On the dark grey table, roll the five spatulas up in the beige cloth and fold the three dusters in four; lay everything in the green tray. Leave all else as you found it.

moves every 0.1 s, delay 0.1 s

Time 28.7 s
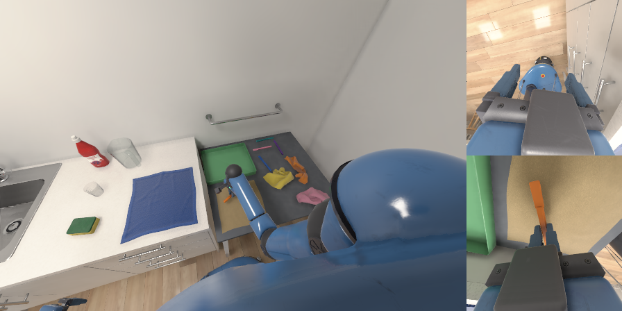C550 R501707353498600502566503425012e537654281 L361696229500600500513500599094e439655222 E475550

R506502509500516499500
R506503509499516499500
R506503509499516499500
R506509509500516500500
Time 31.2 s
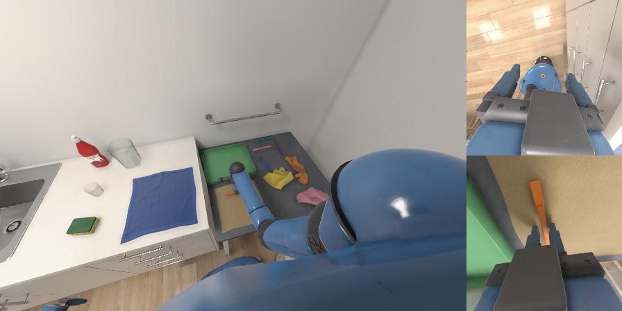C550 R506713361500600500525500403022e536652287 L361696229500600500513500599094e439655222 E475550

R508476505501492499500
R512479508501488499500
R514484510501485498500
R515486511501484498500
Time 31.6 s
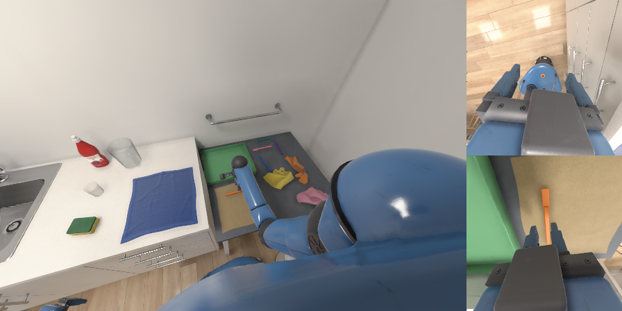C550 R510703364501600502539501408028e537652288 L361696229500600500513500599094e439655222 E475550

R516486510501483498500
R515486510501483498500
R515486511501484498500
R515486511501484498500
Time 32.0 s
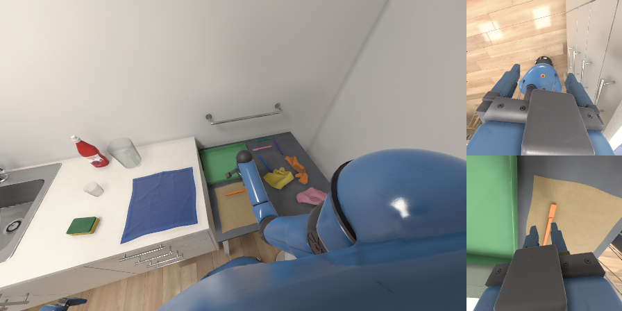C550 R517697369503600504561501421028e537652290 L361696229500600500513500599094e439655222 E475550

R516487511502484498500
R516489511502484498500
R516490513502484498500
R516494515502484498500
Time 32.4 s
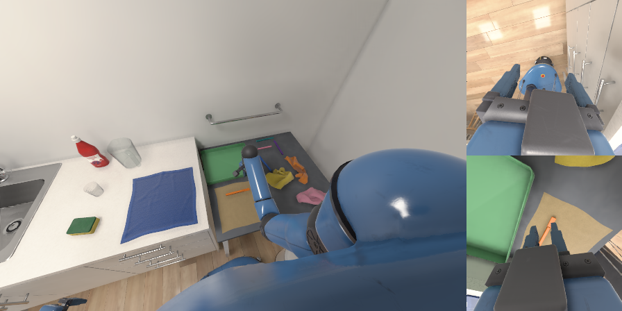C550 R524692374505600507579501439028e538651293 L361696229500600500513500599094e439655222 E475550

R518498516503484499500
R518500517504484499500
R517500517504484499500
R517500517504484499500
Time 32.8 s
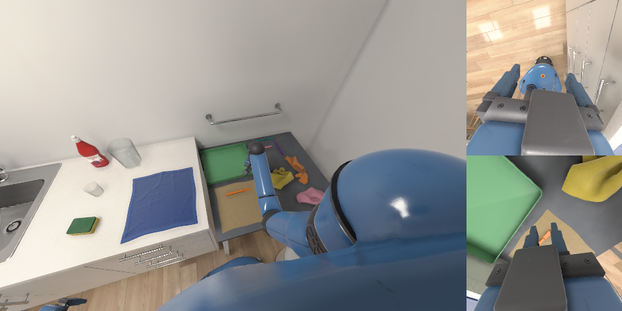C550 R531691381504599513592502460028e540650296 L361696229500600500513500599094e439655222 E475550

R518500517504484499500
R518500517504484499500
R517499517504484499500
R517499517504484499500
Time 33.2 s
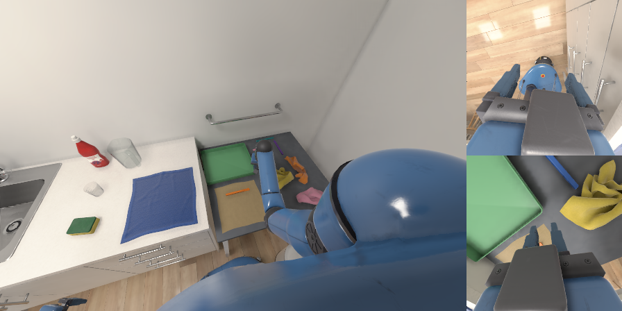C550 R539691389501598520599502484028e543649298 L361696229500600500513500599094e439655222 E475550

R517500517503484499500
R517500517503484499500
R518500517504484499500
R518502518503484500500
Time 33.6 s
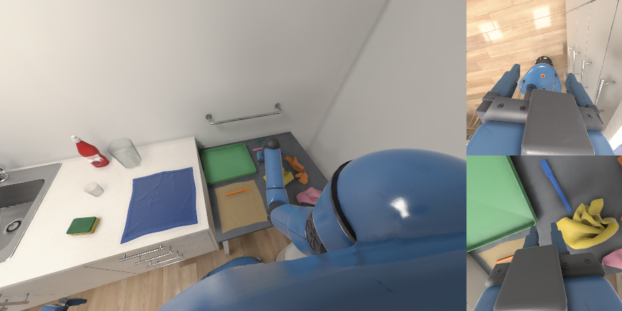C550 R547691396497597524600501509028e546648303 L361696229500600500513500599094e439655222 E475550

R519506519502484499500
R522512522501484499500
R523518523499485499500
R519516519498488499500
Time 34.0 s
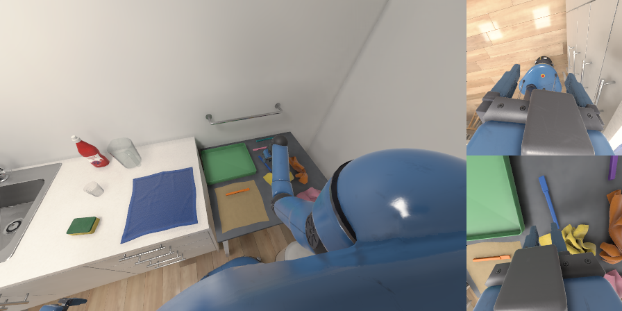C550 R556695406491597525594500533028e550644310 L361696229500600500513500599094e439655222 E475550

R513511513499491500500
R507505506500495500500
R502501501
hold
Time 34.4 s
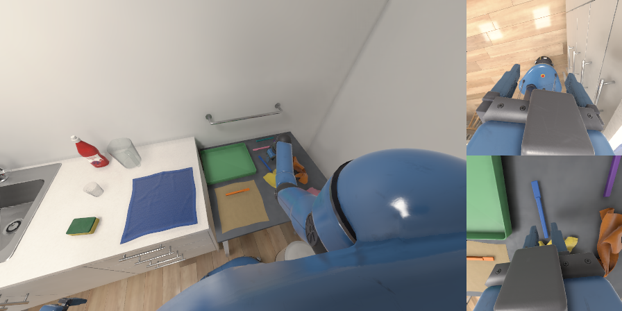C550 R561700410489597522590500544028e554638318 L361696228500600500513500599094e439655222 E475550

hold
R498505502
R497511503
R496517505499499499500
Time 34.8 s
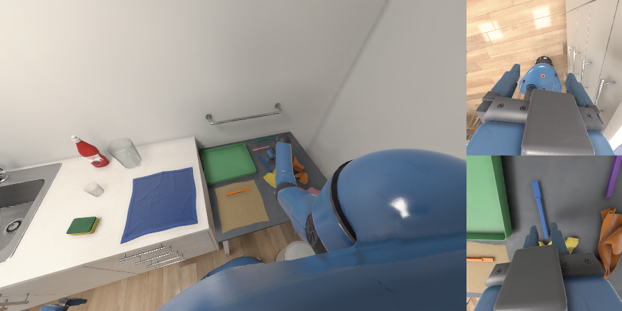C550 R560701411489597522590500544028e554638319 L361696229500600500513500599094e439655222 E475550

R495522506
R495524505500499500500
R496523504
R498519502
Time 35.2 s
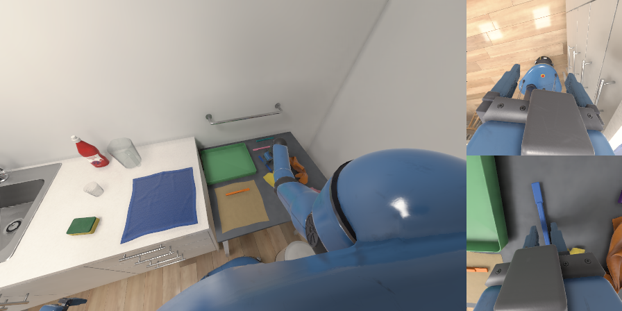C550 R558711413489597521589500545028e553635323 L361696229500600500513500599094e439655222 E475550

R499513500
R500506500
hold
R500500500
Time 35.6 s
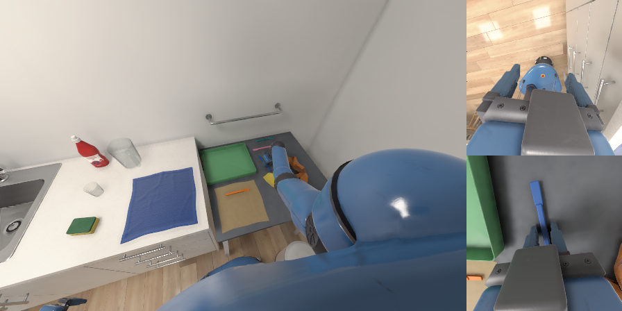C550 R558716413489597521589500545028e553632326 L361696229500600500513500599094e439655222 E475550

hold
hold
R500500499500500500497
hold
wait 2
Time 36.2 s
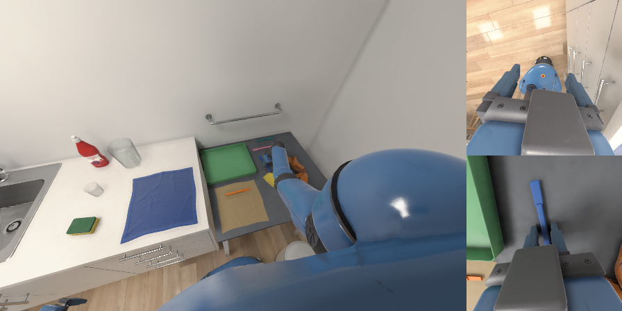C550 R558716413489597521589500545028e553632326 L361696229500600500513500599094e439655222 E475550

hold
R500499500500500500497
hold
R500500500500500500497
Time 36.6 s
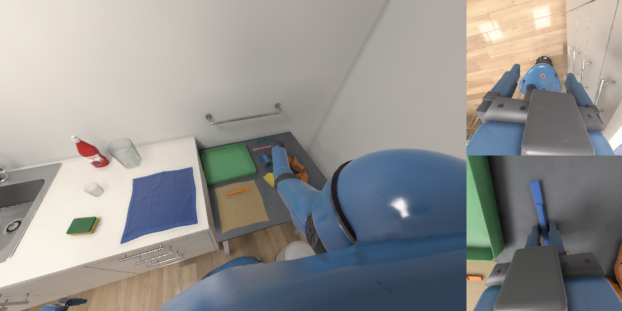C550 R558716413489597521589500545022e553632326 L361696229500600500513500599094e439655222 E475550

hold
R500499500500500500497
hold
R500500500500500500497
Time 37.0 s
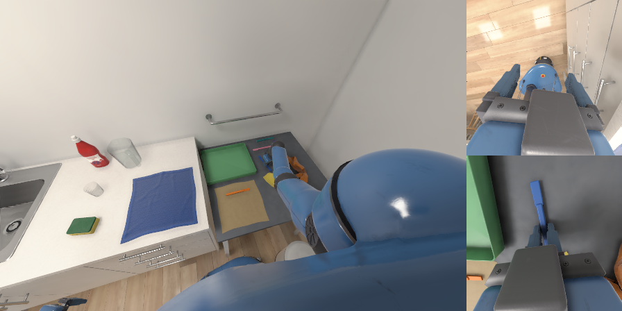C550 R558716413489597521589500545016e553632326 L361696229500600500513500599094e439655222 E475550

hold
R500500500500500500497
hold
R500500500500500500497
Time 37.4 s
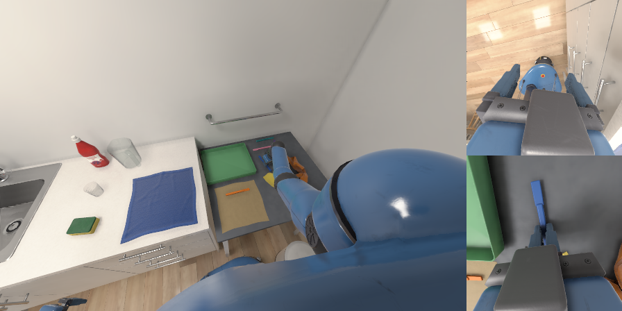C550 R558716413489597521589500545011e553632326 L361696229500600500513500599094e439655222 E475550

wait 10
R501490499501499500500
R501480497502499501500
R499471492502497501500
R496466486502494501500
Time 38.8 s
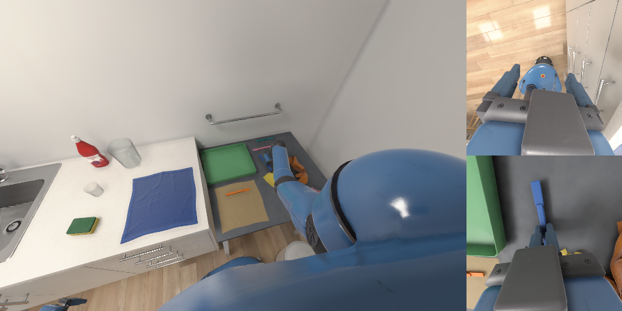C550 R558712413489597523589500546011e553635323 L361696228500600500513500599094e439655222 E475550

R492469478501489501500
R488476472500485501500
R485482471500483500500
R484486472500483500500
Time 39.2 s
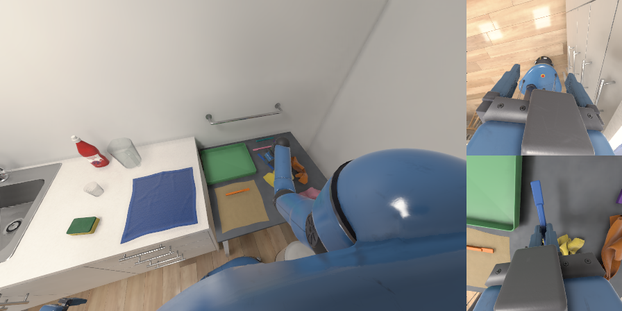C550 R555699404484596522581500559011e552643312 L361696229500600500513500599094e439655222 E475550

R482493473499483500500
R480500475499482500500
R480503476499482500500
R481503477500483499500
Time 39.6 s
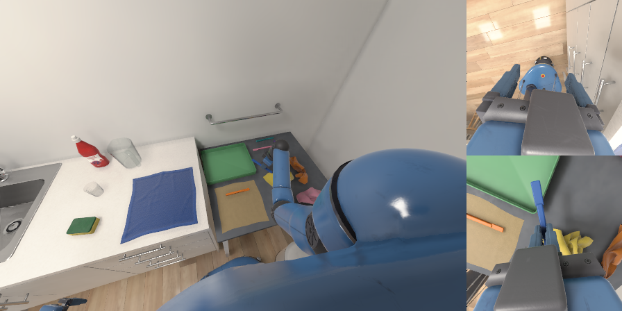C550 R547695392479596517562500578011e549647303 L361696229500600500513500599094e439655222 E475550

R481503477500483499500
R480503476499483500500
R480502476499484500500
R481502476500484499500
